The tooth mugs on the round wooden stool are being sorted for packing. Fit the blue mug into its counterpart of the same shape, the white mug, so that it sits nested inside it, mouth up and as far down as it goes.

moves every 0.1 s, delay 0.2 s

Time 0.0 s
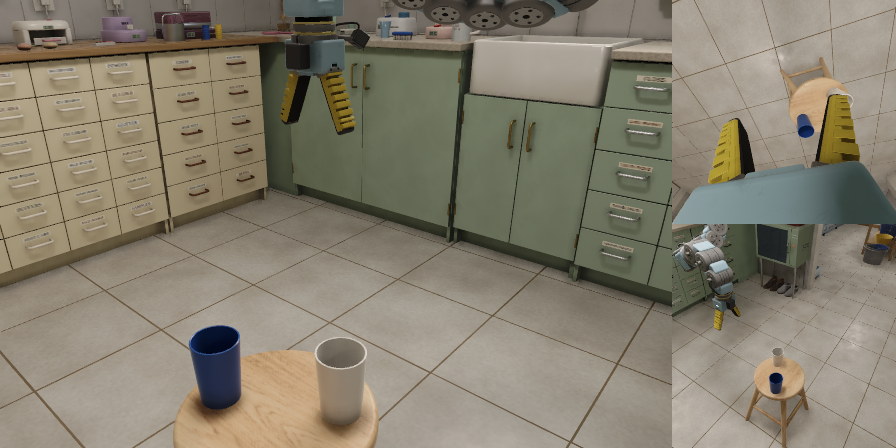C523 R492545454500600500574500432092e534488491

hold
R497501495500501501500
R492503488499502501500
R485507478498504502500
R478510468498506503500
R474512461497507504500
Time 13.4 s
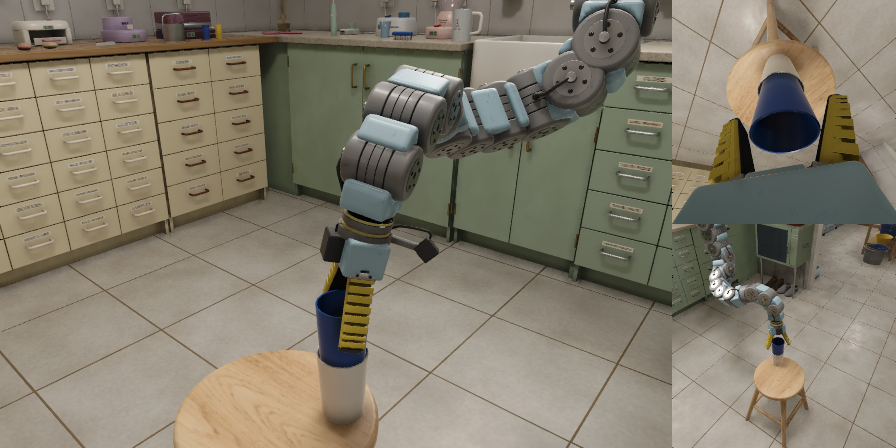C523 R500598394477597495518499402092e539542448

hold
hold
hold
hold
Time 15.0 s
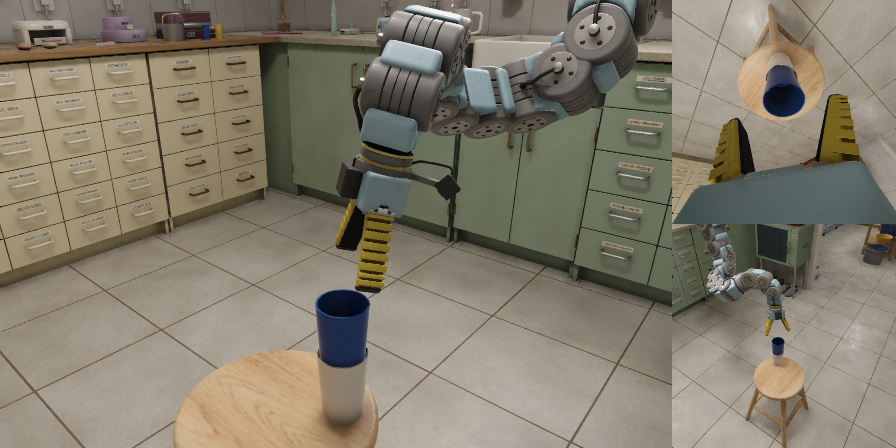C523 R505577395476597495518499402092e536530451

hold
hold
hold
hold
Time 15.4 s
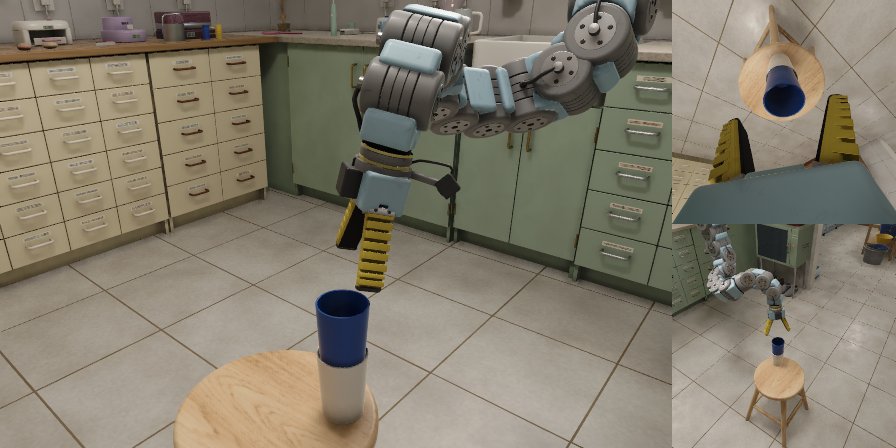C523 R505577395476597495518499402092e535529451

hold
hold
hold
hold
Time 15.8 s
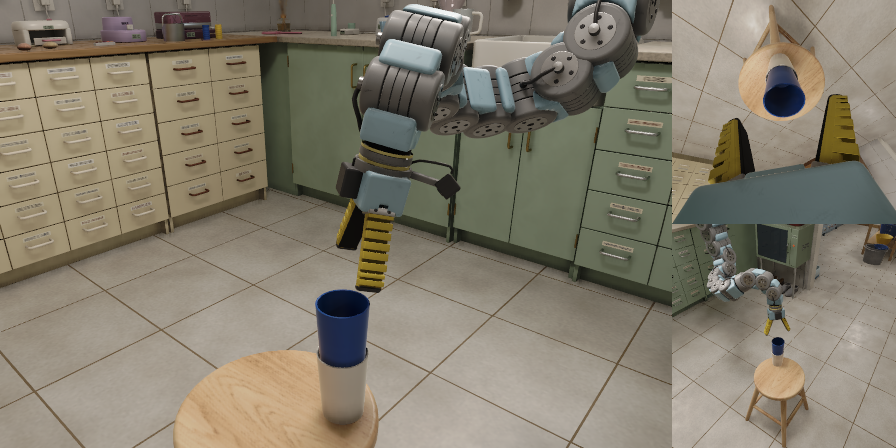C523 R505577395476597495518499402092e535529451

hold
hold
hold
hold
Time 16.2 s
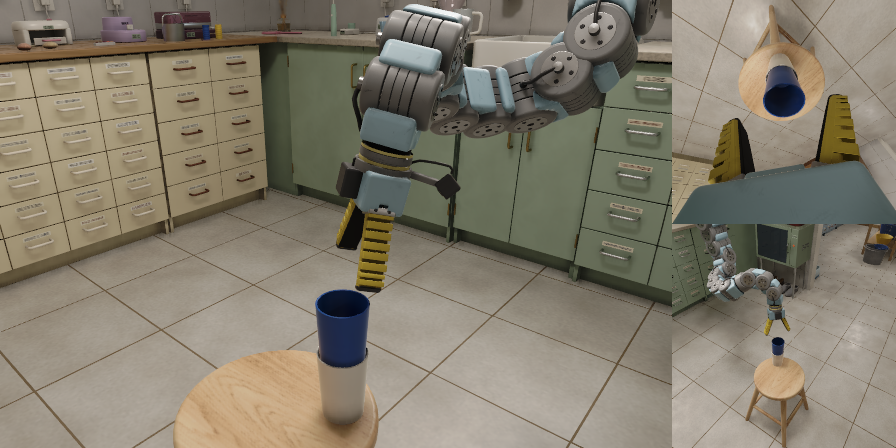C523 R505577395476597495518499402092e535529451

hold
hold
hold
hold
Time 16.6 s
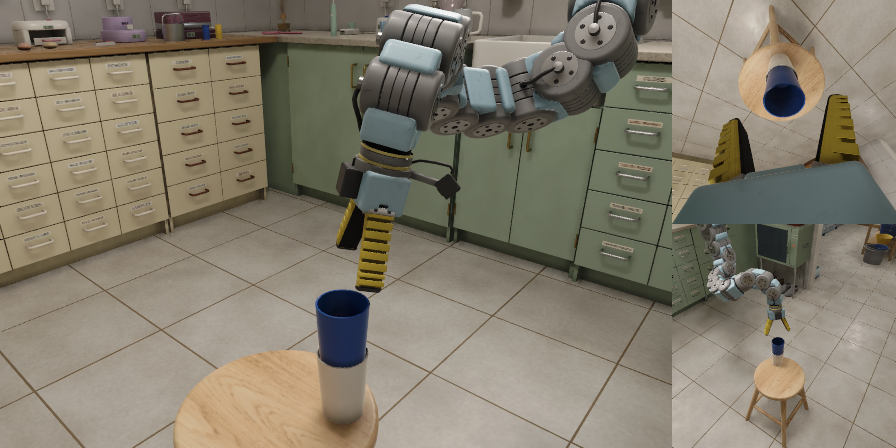C523 R505577395476597495518499402092e535529451

done
